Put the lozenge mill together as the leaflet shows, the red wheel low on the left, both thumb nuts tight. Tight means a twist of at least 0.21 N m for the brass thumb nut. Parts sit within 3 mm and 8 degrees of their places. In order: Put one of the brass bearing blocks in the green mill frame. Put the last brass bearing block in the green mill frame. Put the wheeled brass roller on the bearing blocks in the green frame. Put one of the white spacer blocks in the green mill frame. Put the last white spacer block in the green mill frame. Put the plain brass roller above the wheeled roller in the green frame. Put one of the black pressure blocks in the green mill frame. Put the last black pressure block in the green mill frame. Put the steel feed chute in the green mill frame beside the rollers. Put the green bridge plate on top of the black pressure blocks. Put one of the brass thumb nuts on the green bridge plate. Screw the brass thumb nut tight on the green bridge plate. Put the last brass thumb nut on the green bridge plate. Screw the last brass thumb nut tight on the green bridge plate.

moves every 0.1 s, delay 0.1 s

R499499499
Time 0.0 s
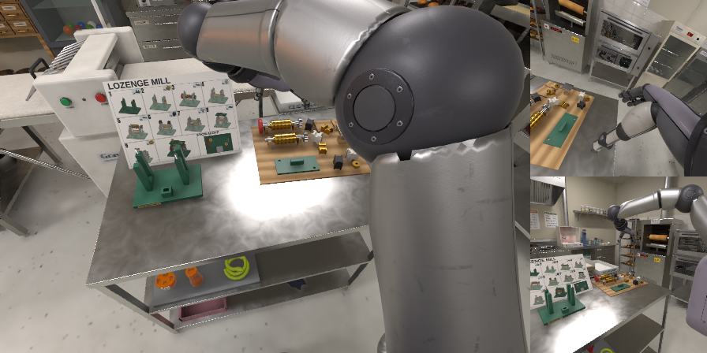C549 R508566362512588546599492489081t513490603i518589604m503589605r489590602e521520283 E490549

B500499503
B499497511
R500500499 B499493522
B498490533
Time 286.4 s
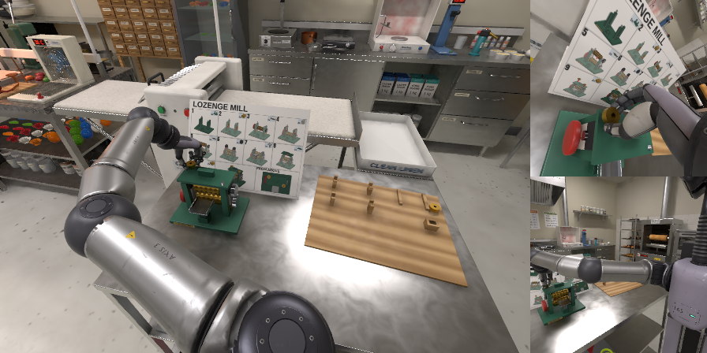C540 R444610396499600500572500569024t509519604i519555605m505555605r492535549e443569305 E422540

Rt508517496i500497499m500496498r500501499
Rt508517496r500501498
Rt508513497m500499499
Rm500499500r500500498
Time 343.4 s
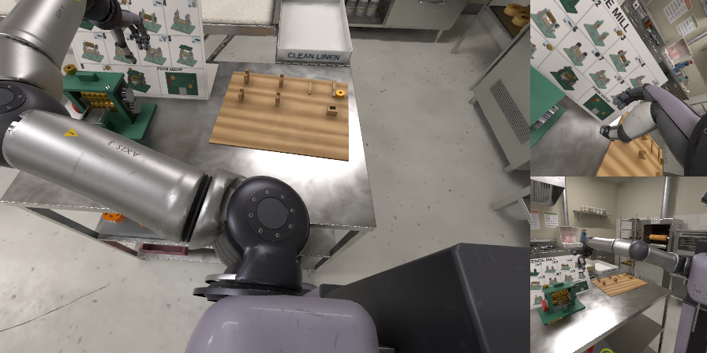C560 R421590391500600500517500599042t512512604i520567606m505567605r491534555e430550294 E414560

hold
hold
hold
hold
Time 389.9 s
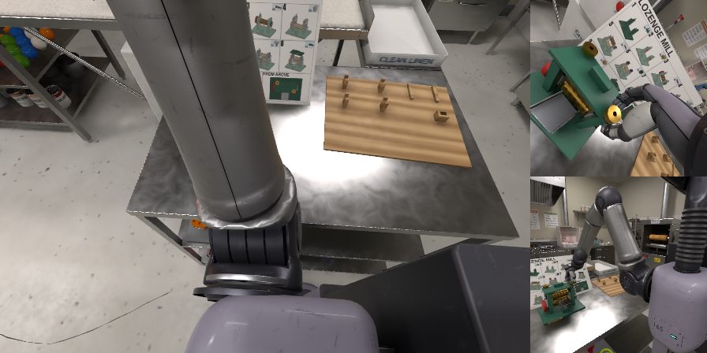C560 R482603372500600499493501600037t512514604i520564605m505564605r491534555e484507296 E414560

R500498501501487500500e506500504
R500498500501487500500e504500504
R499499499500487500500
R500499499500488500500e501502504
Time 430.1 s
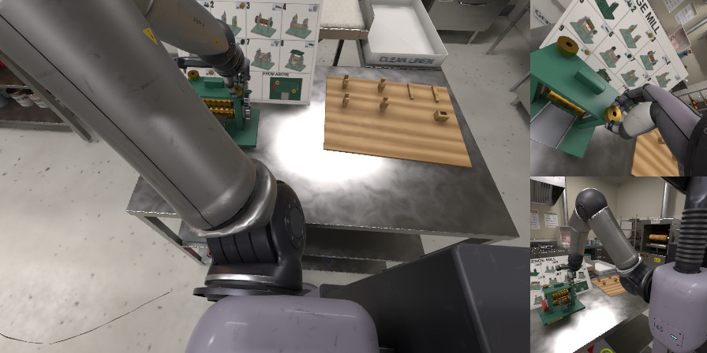C560 R482603372500600499530501595020t510523604i520555604m505555604r492534552e463513293 E414560

R500499500500553499500
R501499499500560499500t513537481i496483493m499482491r500500498
R502499498501549499500
R502498498501531499500
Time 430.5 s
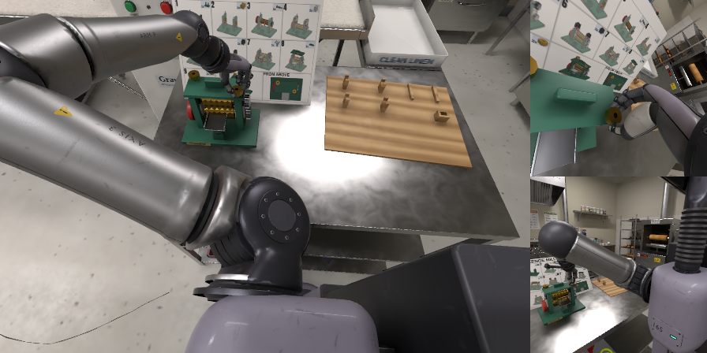C560 R482604373499600499578501563018t503524603i521553604m506556605r492534549e439536290 E414560

Rt519536482i496485494m498480491r500501498
Rt522535482
hold
Rt524535482r500501499
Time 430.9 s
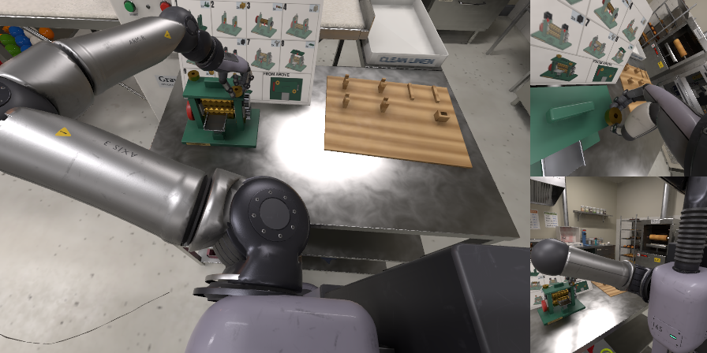C560 R482604372500600501588499548017t500525602i521552604m508556605r492535547e434546291 E414560

hold
Rt526534482
Rt516522493i498491497m497488495
Rt503504500i499498500m499498500
Rt500499500i500501500m500501500
Rt500498500i500502500m501502500
Rt501497500i500503500m501503500
Rt503493500i499506500m500506500r500499502
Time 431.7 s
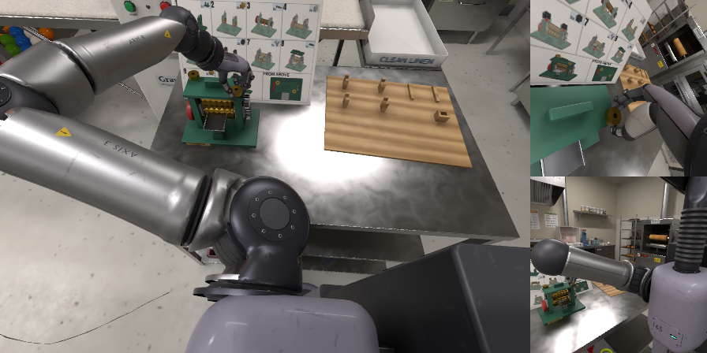C560 R482603372500600500588500548022t499522602i522555605m508558605r492536547e434546291 E414560

Rt507490501i499511500m499507500r500499504
Rt509493502i499509500m498504500r500498505
Rt508497502i499504500r500499505
Rt506500501r500499505
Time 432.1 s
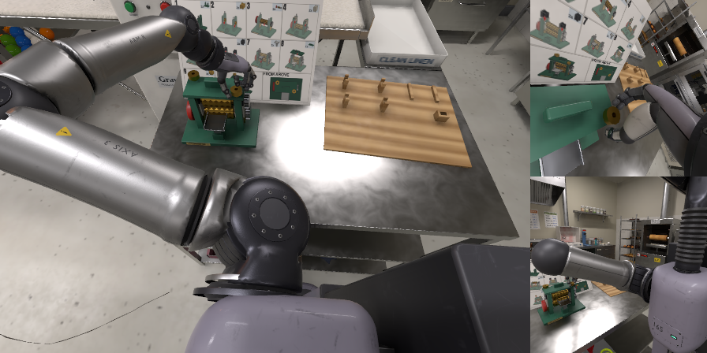C560 R482603372500600500588500547039t506514603i521565605m507565605r492534550e434546291 E414560

Rm499500500
Rt502500500r500500502
hold
Rt501500500
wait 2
R500500499500480500500
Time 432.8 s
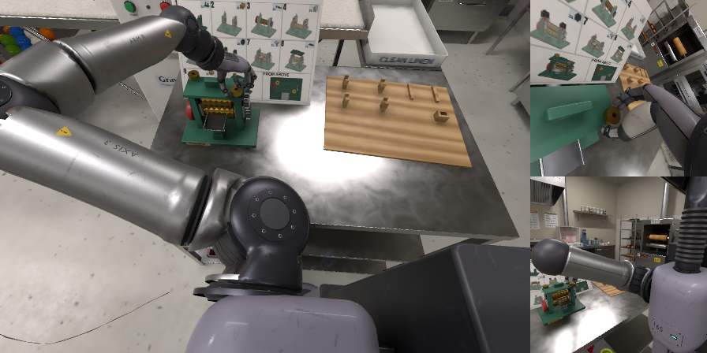C560 R482603372500600500588500547039t512513604i520565605m505565605r492534555e434546291 E414560

R500499499500460500500
R500499498500445500500
R501498498501443500500e577412506
R501499498501453500500e579429512
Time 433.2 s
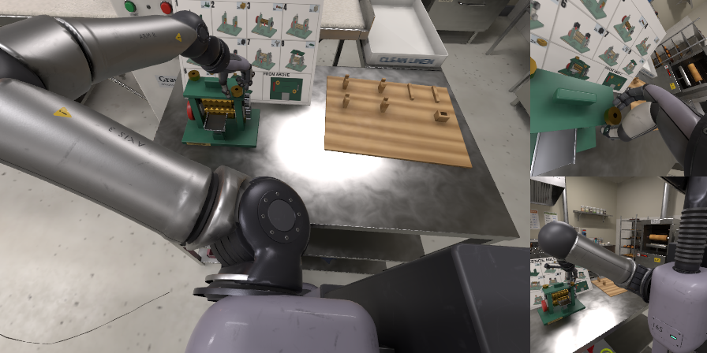C560 R482603373500600499566501575039t512513604i520565605m505565605r492534555e441532290 E414560

R501499499501466499500
R500499499501481499500
hold
R499499499500497500500
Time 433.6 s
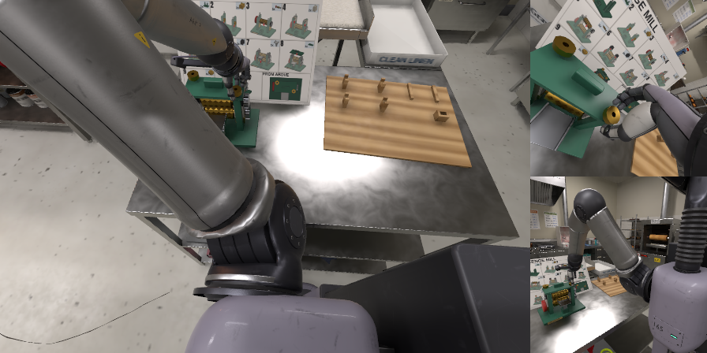C560 R482603372500600500527500596039t512513604i520565605m505565605r492534555e463513293 E414560

hold
hold
Rt500503500i500497500m500497500
Rt500512500i500489500m500488500
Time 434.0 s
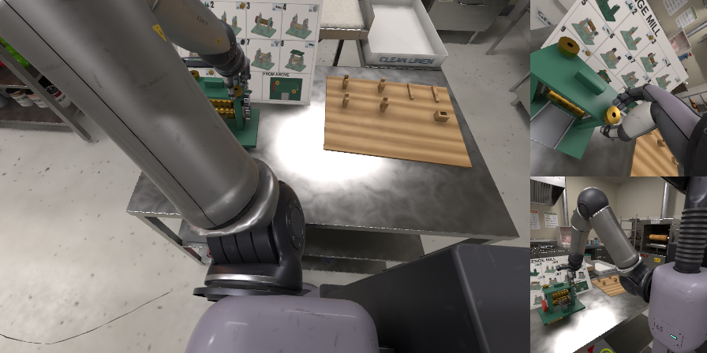C560 R482603372500600500525500597039t512514604i520565605m505565605r492534555e466512293 E414560

Ri500489500m500488500
Rm500492500
Rt501508497i499499499m500498498r500500499
Rt503524491i498492497m499491495r500500498
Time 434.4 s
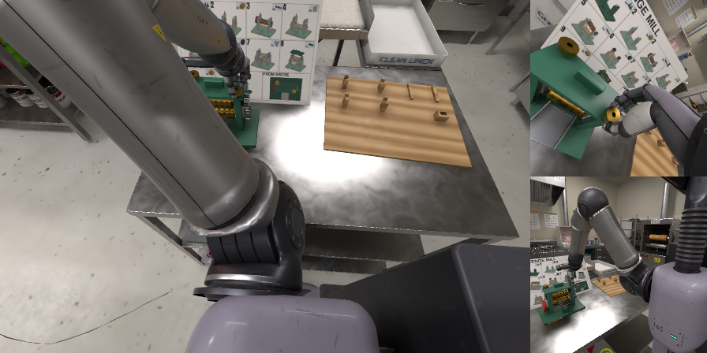C560 R482603372500600500525500597023t512520605i520557605m505556606r492534555e466512293 E414560

Rt505536482i498484494m499484491r500500497
Rt505536482i498483494
R500498500500502500500t505537481i497480493m499482492r500500498
R500498501500515500500r500500498e463521493
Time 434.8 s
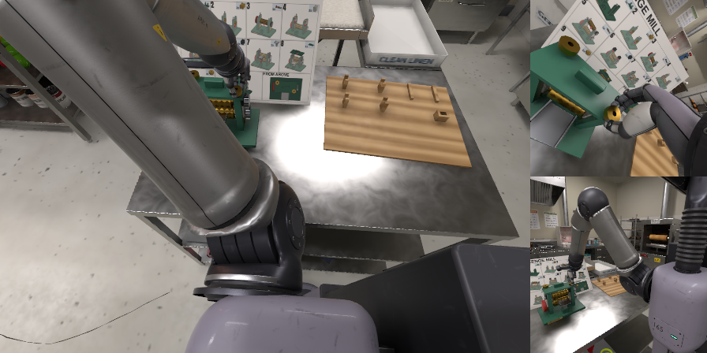C560 R482604372500600500525500597020t513523604i520557605m505555604r492534552e466512294 E414560

R500499501500531500500r500500498e433545488
R500499500500546500500r500500498e419568487
R501499500500557499500
R502499499500559499500t512537481m503483492r500501498
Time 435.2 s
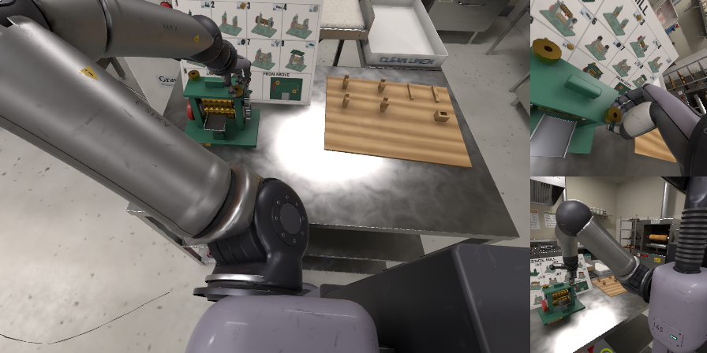C560 R482603373499600499556501583018t505524603i519554605m501554604r492534550e450523291 E414560

R502499498501544498500
R502499497501525499500
Rt522535483i498486494r500501499
Rt524533484i498488495m499482492
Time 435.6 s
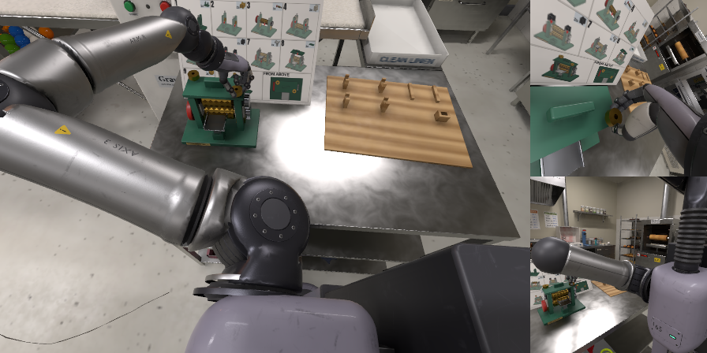C560 R482603373500600501587499550015t497526601i519552604m505555605r492535548e435545290 E414560

Rt525532485m499483492r500501499
Rt525532485
Rt524531486m499485493
Rt518529487m499491496
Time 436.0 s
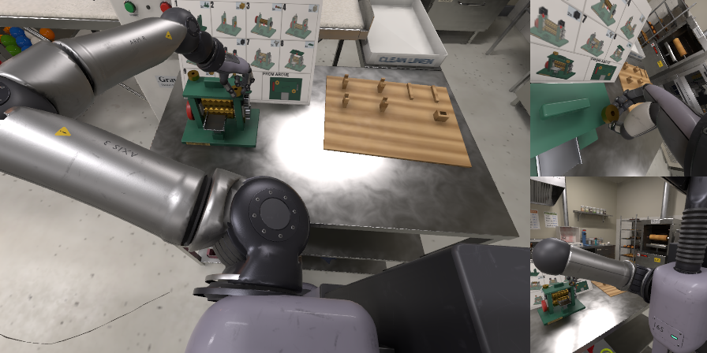C560 R482603372500600500588500548014t506526603i520555605m505551603r492536547e434546291 E414560

Rt509514496i499492498m500496498
Rt499500500i500499500m501501500
Rt499499500i500501500m501502500
R498499503500500500500t500498500i500503500m500503500
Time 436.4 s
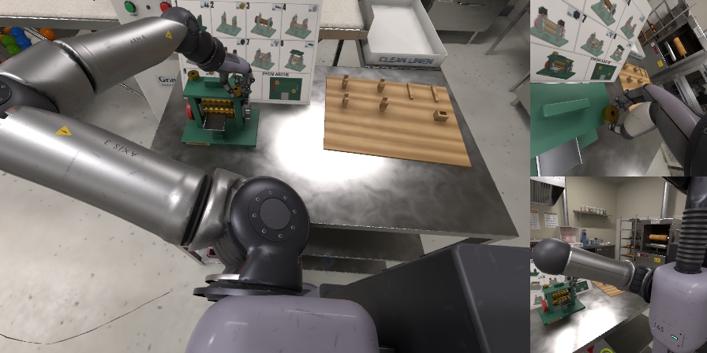C560 R482603372500600500588500547017t504524603i520556605m505552603r492536547e434546292 E414560

Rt502497500i500504500m500504500
Rt505490500i500509500m500509500r500499502
Rt509489501m500513501r500499504
Rt510491501i500504500m500509501r500499504
